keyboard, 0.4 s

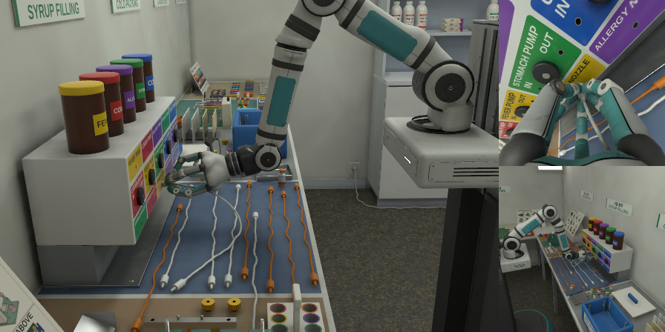R -205 454 1192, -96 26 -6, 27 91 -31, 14, tips 0 -12 146, 13 -4 146, 10 12 146, -10 14 146, -14 -5 147. Base. Camera 1375, -1 33 94, 100 2 0

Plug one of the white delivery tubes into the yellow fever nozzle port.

> d31 r14 z21 thumb 0 -14 0 index 12 -3 1 middle 4 9 0 ring -7 8 0 little -11 -3 0 B -1 0 0.0
